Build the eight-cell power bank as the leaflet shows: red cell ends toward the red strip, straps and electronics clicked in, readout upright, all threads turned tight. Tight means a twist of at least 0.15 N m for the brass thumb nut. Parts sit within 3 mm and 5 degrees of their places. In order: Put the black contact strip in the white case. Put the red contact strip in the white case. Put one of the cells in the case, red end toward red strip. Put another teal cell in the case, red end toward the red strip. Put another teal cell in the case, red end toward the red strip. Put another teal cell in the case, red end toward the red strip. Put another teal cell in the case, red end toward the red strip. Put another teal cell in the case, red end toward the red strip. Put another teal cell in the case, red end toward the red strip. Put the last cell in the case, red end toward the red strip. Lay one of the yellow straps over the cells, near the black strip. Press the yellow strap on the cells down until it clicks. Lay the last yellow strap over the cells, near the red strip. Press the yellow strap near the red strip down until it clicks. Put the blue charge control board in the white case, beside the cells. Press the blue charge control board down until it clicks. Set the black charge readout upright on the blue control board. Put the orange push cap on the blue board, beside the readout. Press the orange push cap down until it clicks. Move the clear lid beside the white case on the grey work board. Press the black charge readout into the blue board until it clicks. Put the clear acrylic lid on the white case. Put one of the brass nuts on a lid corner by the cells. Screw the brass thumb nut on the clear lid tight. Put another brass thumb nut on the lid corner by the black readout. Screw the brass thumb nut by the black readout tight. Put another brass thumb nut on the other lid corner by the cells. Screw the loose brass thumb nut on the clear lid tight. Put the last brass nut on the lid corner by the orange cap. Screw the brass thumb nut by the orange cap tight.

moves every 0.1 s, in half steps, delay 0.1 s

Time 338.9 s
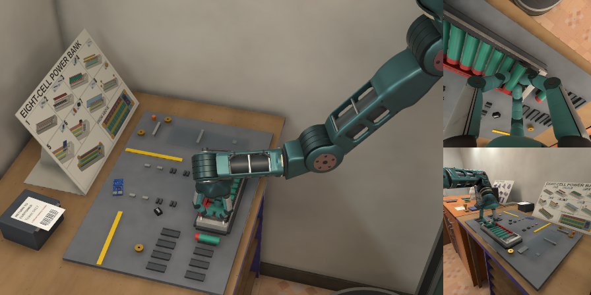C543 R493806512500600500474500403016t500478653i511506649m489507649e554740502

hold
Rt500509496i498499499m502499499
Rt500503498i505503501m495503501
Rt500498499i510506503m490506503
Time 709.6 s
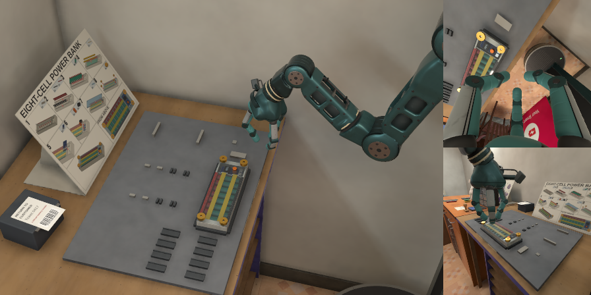C543 R527778551500600500599500485031t500476652i520512652m479512653e596752523

R456556519500412500500
R457558517500408502500
R459556515500410502500
R467552513500430502500
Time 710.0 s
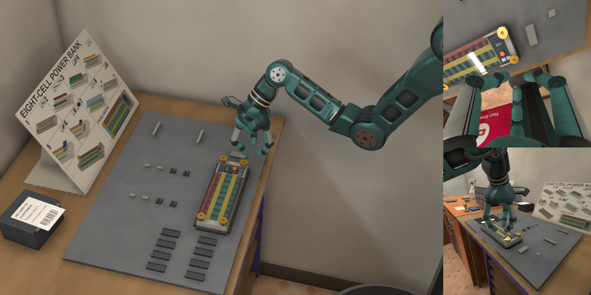C543 R518790554501600500589499546031t500476652i520512652m479512653e589748530

R478544508500452502500
R491528503500476502500
R498510502
R500500500
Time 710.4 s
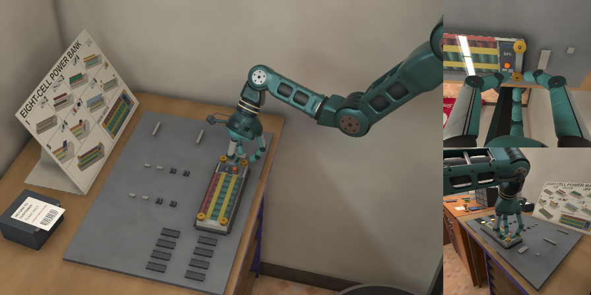C543 R513799556500600500565500576031t500476652i520512652m479512653e581743535

R500498500500500500500
hold
hold
hold
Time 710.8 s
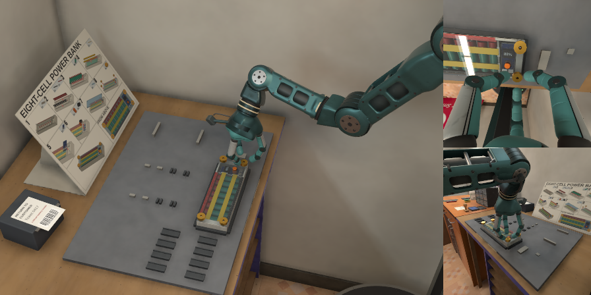C543 R513799556500600500565500576031t500476652i520512652m479512653e581743535

hold
hold
R502510500
R502518500
R502520500
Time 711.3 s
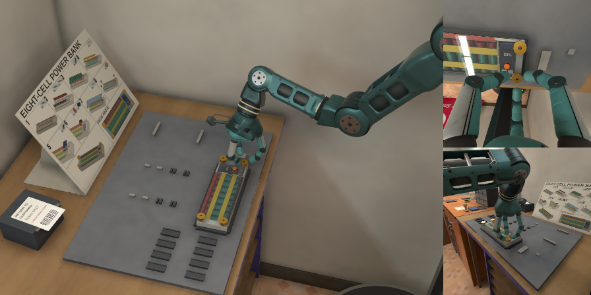C543 R513800556500600500565500576031t500476652i520512652m479512653e581743535

R500518500
hold
hold
R502502500t500500501
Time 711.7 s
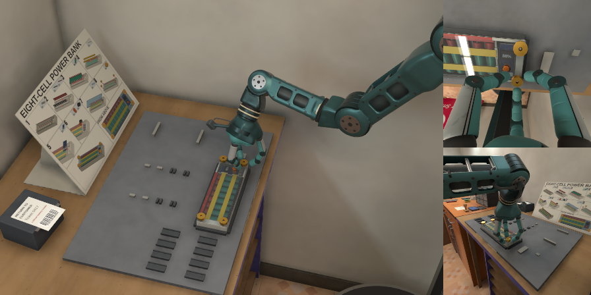C543 R513803556500600500565500576030t500477652i520512652m479512653e581743535

hold
Rt500501501i498499500m503498500
R500504500500502500500t500507500i493496500m508495499
R500504500500504500500t500512500i490494500m511494500
R502504500502512498500t500507497i493496496m508496496
R500502500500522498500t500511493i485491490m516491490
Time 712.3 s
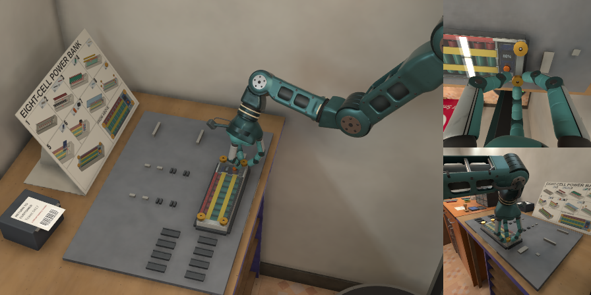C543 R513803556499600500566501575019t500482653i516509653m484509653e582743535

R500502500500540500500t500518488i476486482m525486481
R498500500500556500500t500520488i475485482m525485481
R498498500502564500500t500517491i479488486m522487485
R498498500502566500500t500519489i478487485m522487484
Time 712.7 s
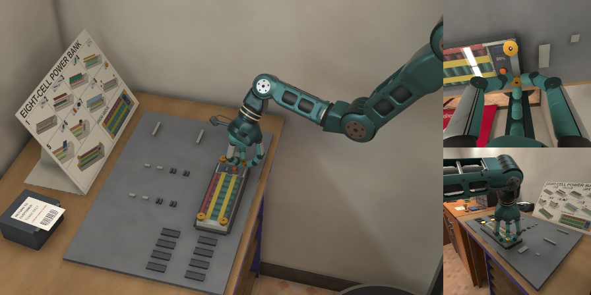C543 R514803556500600500584500555015t500484651i513508650m487508651e585746532

R498498502500566500500t500520489i477486484m523486484
R500498502500566500500i475485483
R502498502500568500500t500518490
R502500498500562502500i477486484m526485482
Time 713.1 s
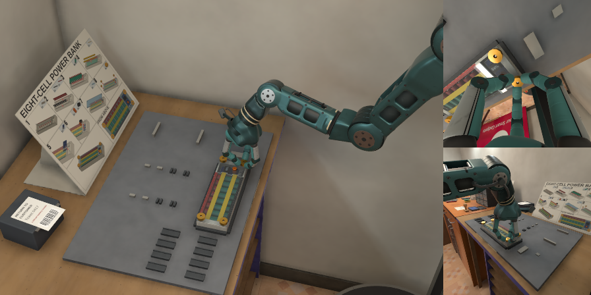C543 R513803556500600500599500511014t500486650i513508651m485508651e589749528

R501500496500540500500
Rt500516491i481489487m528484480
R496508497500504498500i481489485m524486483
Rt500514492
